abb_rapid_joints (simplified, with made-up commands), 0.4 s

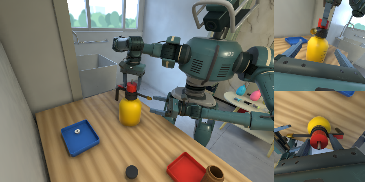R joints 107 90 -92 132 -81 101 41, 301 -356 227, 1 -1 -100, 2 -100 1, 63. L joints 68 8 -112 105 -66 -27 -50, 294 -231 150, 9 -100 0, -100 -9 0, 110. Torso joints 433. Base. Camera 851 -161 534, -83 -25 -50, -33 94 7
T_ROB_R: MoveAbsJ [106.6,90.1,-91.6,131.7,-80.7,100.9,41.0], v10, fine, tool0;
T_ROB_R: g_MoveTo 62.6;
T_ROB_L: MoveAbsJ [68.2,8.1,-112.3,105.2,-65.9,-26.9,-49.8], v10, fine, tool0;
T_ROB_L: g_MoveTo 110.0;
Set_torso [433.3];
Set_base [0.0,0.0,0.0];

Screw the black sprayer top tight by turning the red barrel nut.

T_ROB_R: MoveAbsJ [103.3,90.1,-88.6,131.6,-80.7,100.7,-11.2], v40, fine, tool0;
T_ROB_L: MoveAbsJ [68.2,8.1,-112.3,105.2,-65.9,-26.8,-49.8], v10, fine, tool0;
Set_base [-0.1,0.0,0.0];
